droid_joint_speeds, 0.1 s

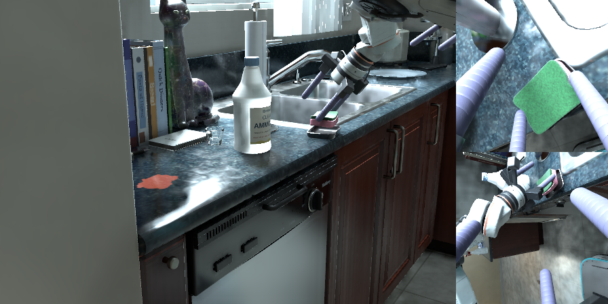R joints 142 103 60 120 104 74 -28, 522 -350 259, 51 70 -50, 58 -71 -41, 116. L joints 107 -3 67 77 50 81 39, 720 -143 73, 61 6 -79, -31 -90 -31, 85. Torso joints 732. Camera 114 1074 349, 58 -77 -28, -80 -60 -2

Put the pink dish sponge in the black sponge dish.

[0.01, 0.00, 0.02, 0.01, 0.00, 0.01, 0.02, 0.00, 0.00, 0.00, 0.00, 0.00, 0.00, 0.00, 0.00, 0.27, 0.000]
